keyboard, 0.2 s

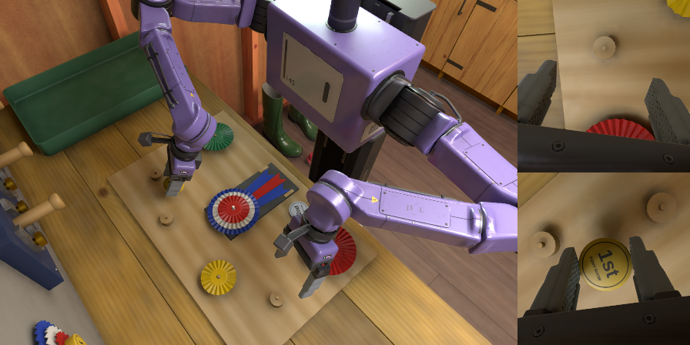R -220 767 503, -41 91 -9, -22 0 98, 50. L 72 724 258, -27 92 -29, -44 15 88, 89. Base. Camera 836, 0 82 57, 100 0 0

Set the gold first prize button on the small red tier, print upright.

R> r1 x10
